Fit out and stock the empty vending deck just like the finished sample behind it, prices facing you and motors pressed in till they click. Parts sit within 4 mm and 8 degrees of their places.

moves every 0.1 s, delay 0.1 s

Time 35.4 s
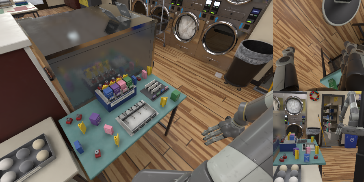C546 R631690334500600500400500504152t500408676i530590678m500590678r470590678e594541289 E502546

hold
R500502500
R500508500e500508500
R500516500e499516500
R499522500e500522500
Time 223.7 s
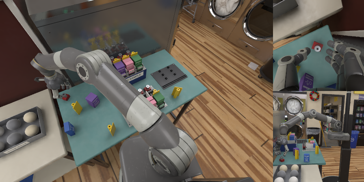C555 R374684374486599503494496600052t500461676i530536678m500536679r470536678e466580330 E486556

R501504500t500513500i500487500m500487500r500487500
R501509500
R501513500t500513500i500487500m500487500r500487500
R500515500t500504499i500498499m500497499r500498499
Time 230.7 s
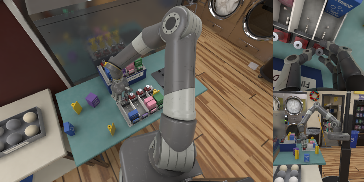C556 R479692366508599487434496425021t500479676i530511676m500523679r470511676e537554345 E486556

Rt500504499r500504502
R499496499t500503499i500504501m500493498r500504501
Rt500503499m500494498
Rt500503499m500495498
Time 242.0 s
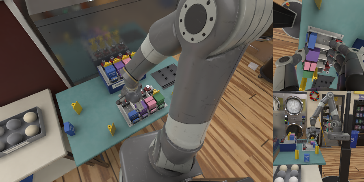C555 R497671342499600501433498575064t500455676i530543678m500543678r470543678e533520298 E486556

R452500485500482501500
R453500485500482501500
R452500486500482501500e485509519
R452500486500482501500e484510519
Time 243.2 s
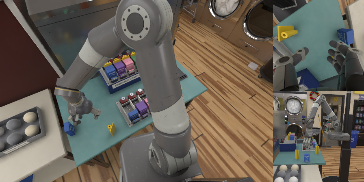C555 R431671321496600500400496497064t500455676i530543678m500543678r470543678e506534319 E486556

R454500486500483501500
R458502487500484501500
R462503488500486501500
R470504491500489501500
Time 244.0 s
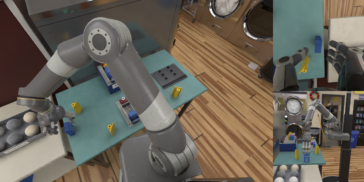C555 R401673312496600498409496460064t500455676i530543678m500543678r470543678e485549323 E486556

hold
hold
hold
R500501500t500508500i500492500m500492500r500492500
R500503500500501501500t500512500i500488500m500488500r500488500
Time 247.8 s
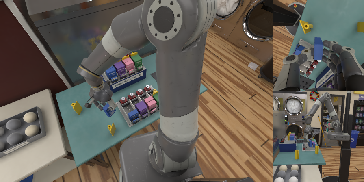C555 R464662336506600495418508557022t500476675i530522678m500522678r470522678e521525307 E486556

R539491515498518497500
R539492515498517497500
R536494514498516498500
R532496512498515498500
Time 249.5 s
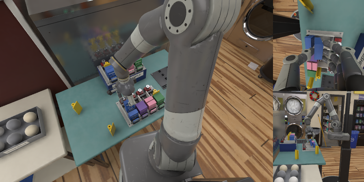C555 R490668346508599487450515585022t500476675i530522678m500522678r470522678e530525309 E486556

R501504499
R501508499
R501512499
R501516498
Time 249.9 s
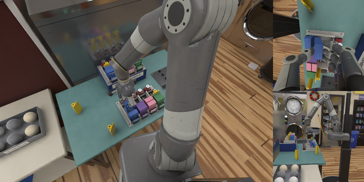C555 R491671346508599487449516585022t500476675i530522678m500522678r470522678e530526311 E486556

R500518499
R500518499
R500517500
R500513500
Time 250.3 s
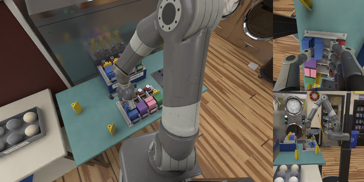C555 R491679345508599486449516585022t500476675i530522678m500522678r470522678e528529317 E486556

R501509500
R501505500
R500503500
hold
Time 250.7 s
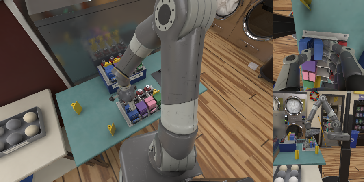C555 R491683346508599487449516585022t500476675i530522678m500522678r470522678e527531321 E486556

hold
Rt500510496i500494498m500494498r500494498
R500501500t500504499i500498500m500498500r500498500
Rt500499500i500501500m500501500r500501500
Rt500498500i500502500m500502500r500502500
R500500499t500497500i500504500m500504500r500504500
R500499499t500497500i500504500m500504500r500504500
R500497500t500497500
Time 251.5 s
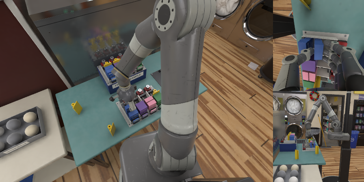C555 R491683345508599487449516585028t500473675i530525678m500525678r470525678e527531321 E486556

R500495500
R501493500t500499500
R501492499
R501490497
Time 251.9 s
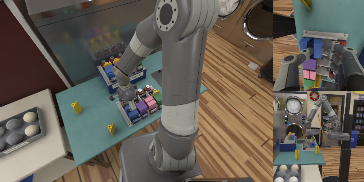C555 R491680345508599487449515585033t500471675i530527678m500527678r470527678e528530319 E486556

R502490497i500501500
R502490498m500501500r500501500
R501492498t500499500
R501495499
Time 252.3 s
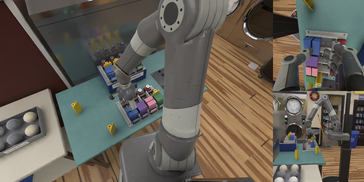C555 R492676344508599487449515585033t500471675i530528678m500527678r470527678e529528315 E486556

hold
R500499500
hold
hold
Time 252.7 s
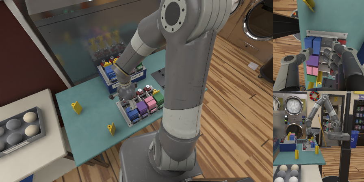C555 R492675344508599487449515585034t500470675i530528678m500528678r470528678e529527313 E486556

hold
R501493500t500491500i500509500m500508500r500509500
R503486501t500490500i500510500m500510500r500510500
R512487504501503501500
R521491508502506502500m500504500
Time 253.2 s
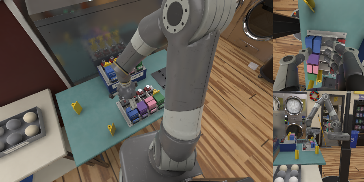C556 R492673344508599487449515585041t500467676i530532678m500531678r470531678e530525310 E486556

R532494513503508502500
R540495515504510502500
R545495517505512502500
R548495519505513501500
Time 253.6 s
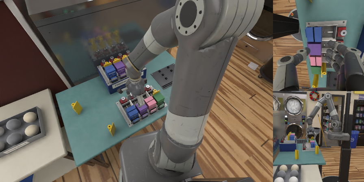C555 R505669349504600491459510591053t500461676i530538678m500537678r470538678e535522303 E486556

R551497519505513501500
R551497519506513501500
R550497519506513501500
R549497519506513500500e516500498
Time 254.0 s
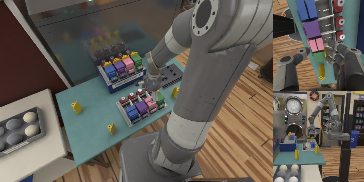C555 R527667358500600498478501598053t500460676i530538678m500537678r470538678e540521299 E486556

R549498519506513500500e516501499
R550498519506513500500
R549497519506513499500
R547498519506512499500
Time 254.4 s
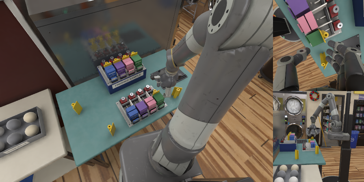C555 R549666367499600507498493600053t500460676i530538678m500537678r470538678e547522298 E486556

R543499517505511499500
R538501514504510499500
R529503512504508498500
R521505508503506498500
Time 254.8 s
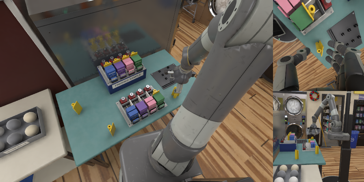C555 R568666374501599514515486598053t500460676i530538678m500537678r470538678e553524301 E486556

R511509505502503499500
R504511502
R500508500
R499503499
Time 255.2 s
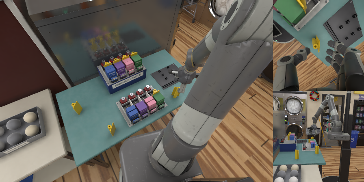C555 R574669377503599517520483596053t500460676i530538678m500537678r470538678e556526304 E486556

hold
R500500500
hold
hold
R500504500t500504500i500495500m500495500r500496500
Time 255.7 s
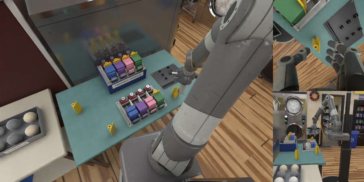C555 R574670377504598517520483596053t500460676i530538678m500537678r470538678e556526305 E486556

R501509499t500511500i500488500m500488500r500488500
R501513499500499500500t500511500i500488500m500488500r500488500
R501514500t500511500i500487500m500487500r500488500
R500513500t500510501i500494500m500494500r500494500
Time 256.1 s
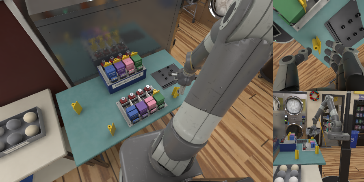C555 R574674377504598517520483597037t500468676i530529678m500528678r470529678e557527307 E486556

R500512500t500504501i500494500m500495500r500494500
R500508500t500505500
R500505499t500503498i500497499m500496499r500498499
Rt500509496i500495498m500494498r500497498
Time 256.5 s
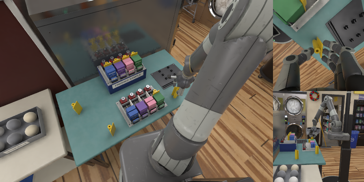C555 R575679377504598517519483597025t500474677i530522679m500523679r470522678e559529311 E486556

Rt500513495i500493497m500492497r500494498
Rt500514495m500491497r500494498
Rt500514495i500493498r500494498
R500499500r500494498
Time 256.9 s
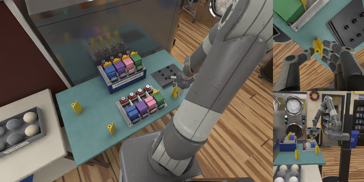C555 R575679377504598517519482597023t500475675i530521678m500522678r470521678e559529311 E486556

R500492501
R499484500500501500500
R494478499500507500500
R489475498500513500500
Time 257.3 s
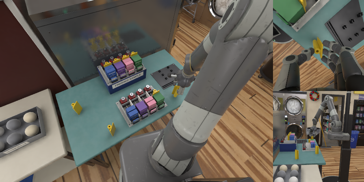C555 R574675377504598517521483596023t500475675i530521678m500522678r470521677e558528308 E486556

R482473497500521500500
R476472495500529500500
R473473495500532500500
R473474496499532500500
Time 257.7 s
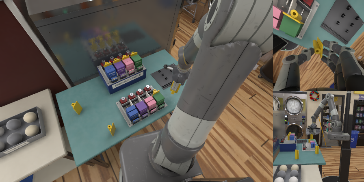C555 R567664375509598516549482585023t500475675i530521678m500522678r470521677e546522301 E486556

R474475496499532500500
R474476496500532500500
R474479495500532500500
R474483496499531500500
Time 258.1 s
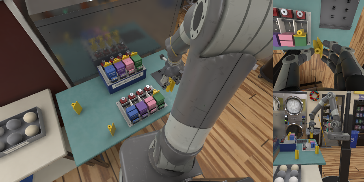C555 R556653373515598510584482552023t500475675i530521678m500522678r470521677e537519293 E486556

R474487496499531500500
R474490496499532500500
R474493496500532500500
R474496496500532500500e499502507
